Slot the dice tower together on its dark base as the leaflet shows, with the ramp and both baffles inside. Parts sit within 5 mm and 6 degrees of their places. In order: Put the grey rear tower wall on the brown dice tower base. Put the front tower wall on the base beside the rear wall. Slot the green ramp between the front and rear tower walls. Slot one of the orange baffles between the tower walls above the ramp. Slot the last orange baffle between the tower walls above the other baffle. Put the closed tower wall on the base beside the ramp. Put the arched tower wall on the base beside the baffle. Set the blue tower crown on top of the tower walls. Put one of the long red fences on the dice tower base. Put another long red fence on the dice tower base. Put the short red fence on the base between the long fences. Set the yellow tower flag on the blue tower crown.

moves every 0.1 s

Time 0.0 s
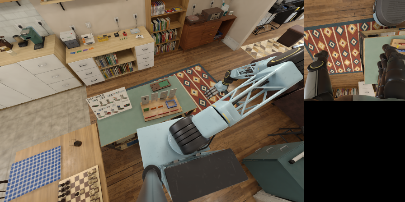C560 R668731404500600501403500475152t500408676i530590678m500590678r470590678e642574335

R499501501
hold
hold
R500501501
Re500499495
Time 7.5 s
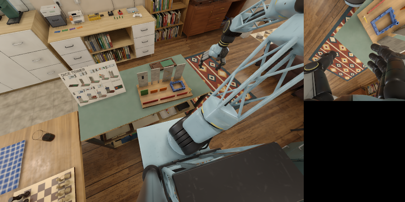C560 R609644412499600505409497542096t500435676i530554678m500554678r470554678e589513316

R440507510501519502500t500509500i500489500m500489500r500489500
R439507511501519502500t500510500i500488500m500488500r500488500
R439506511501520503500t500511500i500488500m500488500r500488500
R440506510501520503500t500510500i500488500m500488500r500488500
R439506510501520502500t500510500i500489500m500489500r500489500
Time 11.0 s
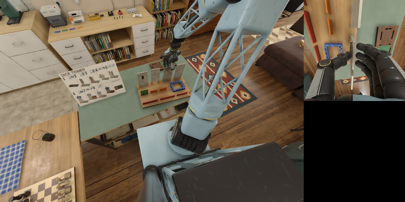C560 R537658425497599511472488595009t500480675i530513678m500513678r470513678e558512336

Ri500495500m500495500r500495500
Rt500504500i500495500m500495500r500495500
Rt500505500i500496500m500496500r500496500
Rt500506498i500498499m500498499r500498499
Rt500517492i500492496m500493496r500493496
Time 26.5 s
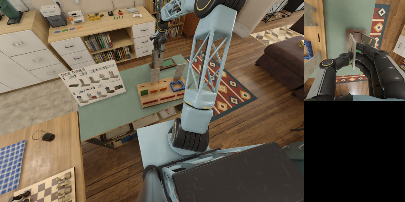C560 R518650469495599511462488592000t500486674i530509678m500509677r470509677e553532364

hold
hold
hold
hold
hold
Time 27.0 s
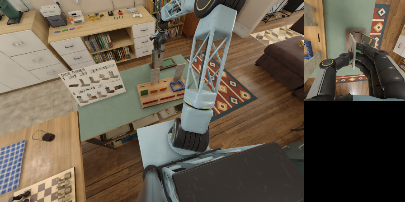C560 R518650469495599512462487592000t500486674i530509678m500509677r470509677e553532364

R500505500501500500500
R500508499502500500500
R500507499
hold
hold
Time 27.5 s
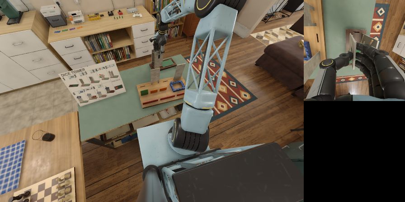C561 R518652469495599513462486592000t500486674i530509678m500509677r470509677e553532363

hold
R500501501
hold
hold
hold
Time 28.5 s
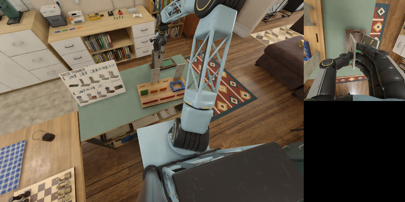C561 R518653469495599513462486592000t500486674i530509678m500509677r470509677e554532364

R499507501
R500507501
R500507501
R500507501
R499507501
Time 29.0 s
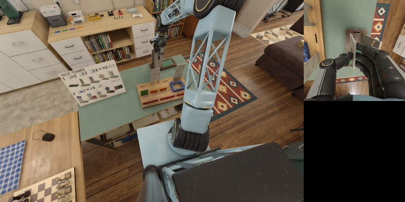C560 R518656469495599513462486592000t500486675i530509677m500509677r470509677e553533365

R499507501
R500507501
R500507501
R500506501
R500502501
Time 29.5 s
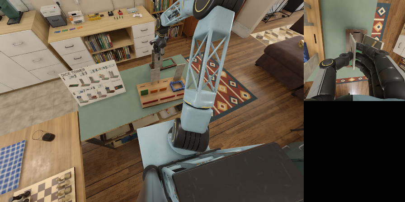C560 R518657469495599514462486592000t500486674i530509677m500509677r470509677e553534366

hold
hold
hold
R499502501
hold
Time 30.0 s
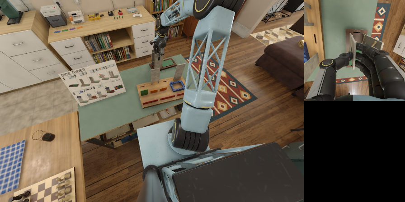C560 R518657469495599513462486592000t500486675i530509677m500509677r470509677e553534366

Rt500522490i500488495m500488495r500488495
Rt500509496i500495498m500495498r500495498
Rt500499500i500501500m500501500r500501500
hold
hold
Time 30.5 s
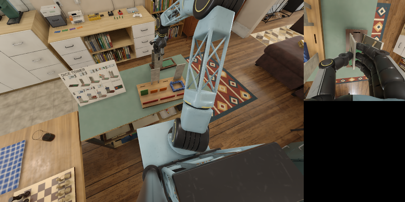C560 R518657469495599513462486592003t500484675i530511678m500511678r470511678e553534366

Rt500499500i500500499m500501500r500501500
Rt500498500i500502500m500502500r500502500
Rt500497500i500503500m500503500r500503500
Rm500502500r500502500
Ri500503500m500503500r500503500
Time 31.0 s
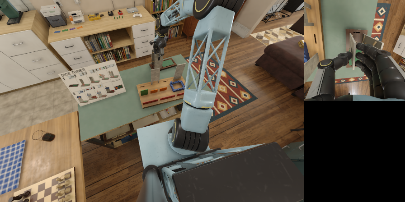C560 R518657469495599513462486592009t500481675i530513678m500514678r470514678e553534366

Ri500503500m500503500r500503500
Ri500503500
Rt500500501
hold
hold
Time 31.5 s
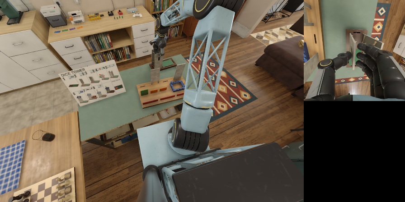C560 R518657469495599513462486592012t500481676i530517678m500516678r470516678e553534366

R500495501t500496500i500504500m500504500r500504500
R500488501t500493500i500508500m500508500r500508500
R499483501t500491500i500509500m500509500r500509500
R498483500500498500500
R496485496500492498500
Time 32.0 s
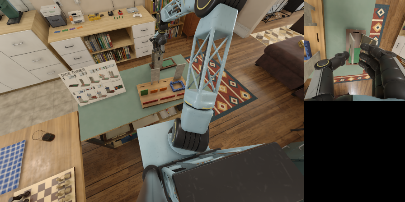C561 R517650468495599514460486590029t500473676i530526678m500525678r470525678e553531363

R493487491500485497500m500502500
R486489484499477495500r500501500
R482491478498470493500
R479495475498466493500
R478498474498465493500
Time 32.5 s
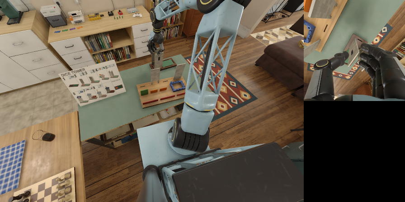C560 R510644459499599511423492564032t500472676i530526678m500527678r470527678e553526358

R477502472497465493500e501492490
R476504471496465494500
R477507471496465494500
R477509470495465494500
R476511469495466494500
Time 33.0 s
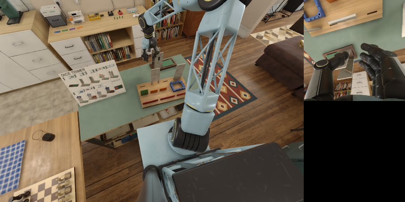C560 R496646440506600507400507495032t500472676i530526678m500527678r470527678e552524355

R477513469495466495500
R479515467494466496500
R480517466494466496500
R482518466493466496500e501503503
R483519466493466496500e502504505
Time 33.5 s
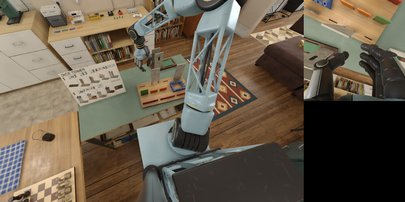C560 R486654421512599502425511435032t500472676i530526678m500527678r470527678e550525357

R486520465493467496500e501504505
R488520463492467496500
R491521462492466497500
R494521463491467498500
R498521462491467498500
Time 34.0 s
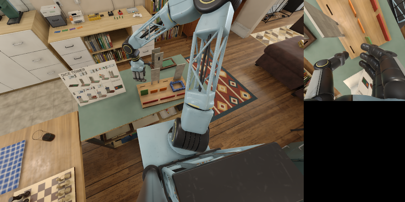C560 R481665400519598498480502402032t500472676i530526678m500527678r470527678e550529361

R501522463491467498500
R504521467491471498500
R505519472492476499500e507509509
R504517482495484499500e506508507
R503513490497491499500e502505504
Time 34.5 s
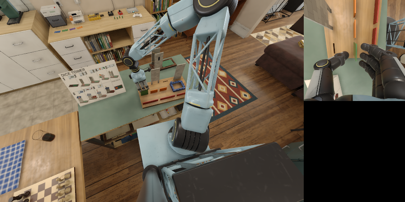C560 R483675385523597496524490403032t500472676i530526678m500527678r470527678e552534366

R501508496e501501501
Re501498499
hold
hold
hold
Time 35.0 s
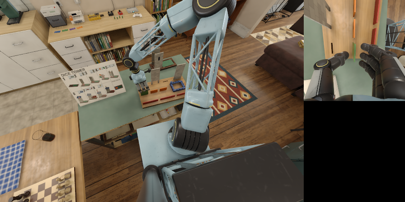C560 R483676385523597495525489404032t500472676i530526678m500527678r470527678e552535367

R500502501e496493494
Re488486487
Re483482483
Re482482482
Re482483482
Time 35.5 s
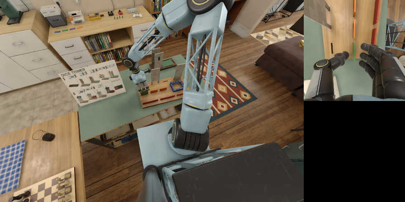C560 R483676385523597495525489404032t500472676i530526678m500527678r470527678e545530362

Re482484482
Re482485482
Re482486483
Re482487483
Re483488483
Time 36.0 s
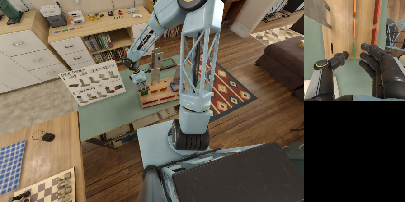C560 R483676385523597495525489404032t500472676i530526678m500527678r470527678e535524355

Re483489484
Re483490484
Re484491484
Re484491484
Re484492485
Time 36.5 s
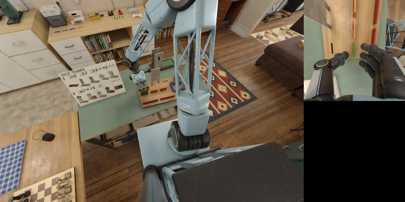C560 R483676385523597495525489404032t500472676i530526678m500527678r470527678e526520348

Re485493486
Re485493486
Re485494486
Re486494486
Re486495486
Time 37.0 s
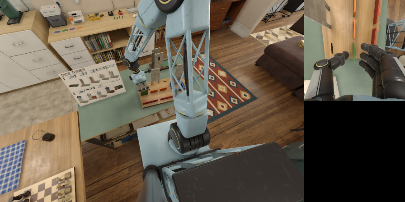C560 R483676385523597495525489404032t500472676i530526678m500527678r470527678e518518342

Re486495486
Re486496486
Re486496486
Re487496487
Re487497487
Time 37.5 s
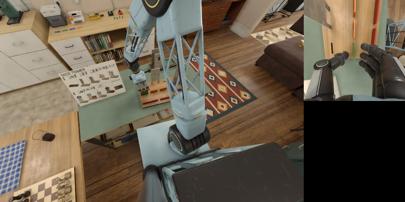C560 R483676385523597495525489404032t500472676i530526678m500527678r470527678e510516337

hold
hold
hold
hold
hold
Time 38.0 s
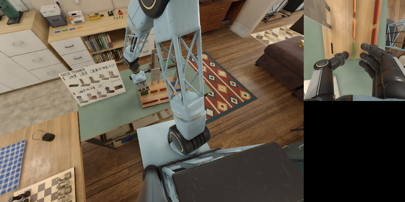C560 R483676385523597495525489404032t500472676i530526678m500527678r470527678e508516336

hold
hold
hold
R499508501
R499514501
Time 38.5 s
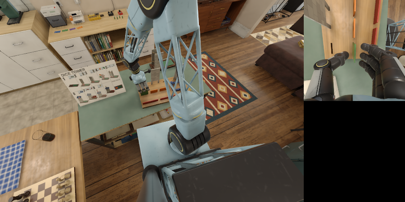C560 R483677385523597495525489404032t500472676i530526678m500527678r470527678e508517336

R499519501e492506506
R500520501e491506506
R500517500e493505505
R500513501e496503503
Re499500499
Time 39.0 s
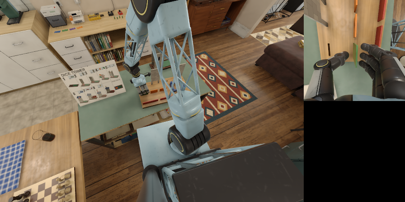C560 R483685385523597495525489404032t500472676i530526678m500527678r470527678e504521341

R500503501
hold
hold
Rt500520497i500514501m500488499r500513501
Rm500483494
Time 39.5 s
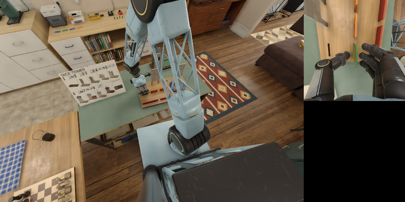C560 R483685385523597495525489404018t500480675i530533678m500521677r470533679e504521341

Rt500520496i500514500m500483494r500513500
Rt500512497i500513499m500484492r500513499
Rt500512496m500484492
Rt500516494
Rt500520492i500502500
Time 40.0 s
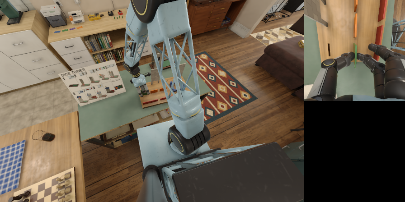C560 R483686385523597495525489404000t500491674i530548678m500514674r470548678e504521341

Rt500522491
Rt500522490
Rt500521489
hold
hold
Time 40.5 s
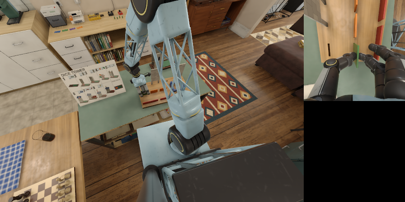C560 R483686385523597495525489404000t500496674i530549678m500518675r470548678e504521341

R500495501
R500488501
R500483501
R498482503
R492484509501504498500
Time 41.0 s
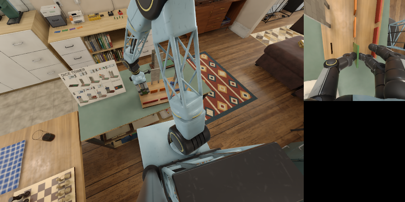C560 R482678385523597496525490404000t500496673i530549678m500518675r470548678e507518337

R485485518503509496500
R482489532506515492500
R485492544509521489500e467516505
R490497550512524487500
R495500552514525486500
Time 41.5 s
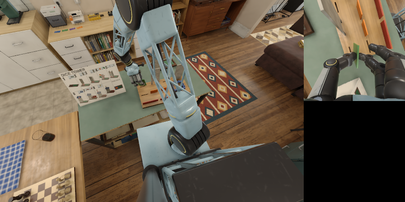C560 R476672406539592499489504401000t500496673i530549678m500518675r470548678e494524340

R499503554516525486500
R502505554517524487500
R504505553519523487500
R506505553520523487500
R507506553522522488500e464540511
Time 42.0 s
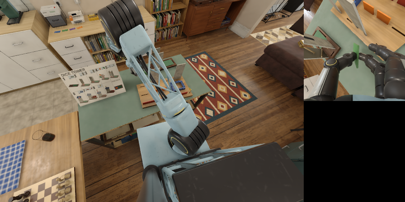C560 R478673434560580504452540422000t500496673i530549678m500518675r470548678e476544350

R508506552523521488500
R508505551524520488500
R507504550524519488500
R506503545523516489500
R505502538521513491500
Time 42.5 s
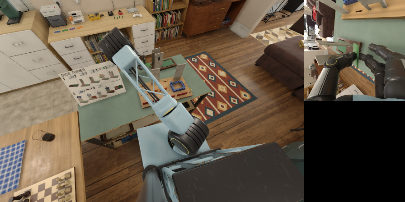C561 R482673459577563509442575467000t500496673i530549678m500518675r470548678e462570359

R505502527515509494500
R504504517509505496500
R502503508
R501502503
hold
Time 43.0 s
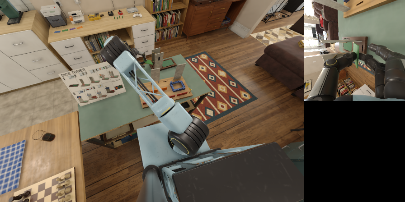C560 R484674465580559511444580480000t500496673i530549678m500518675r470548678e459580362

hold
hold
hold
hold
R502502502
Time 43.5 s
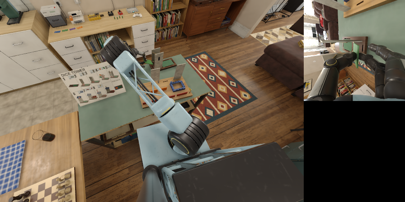C560 R484674465580559511444580479000t500496673i530549678m500518675r470548678e459580362

R505502504500501501500
R507503505
R508505505
R507506504
R506506504
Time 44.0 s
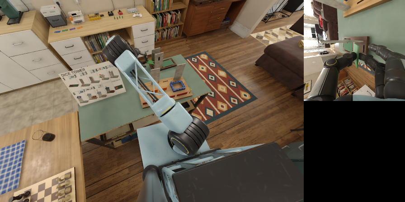C560 R488675467580559510443580480000t500496673i530549678m500518675r470548678e461580363

R507507504
R509508505
R512509506
R513510506
R513510507
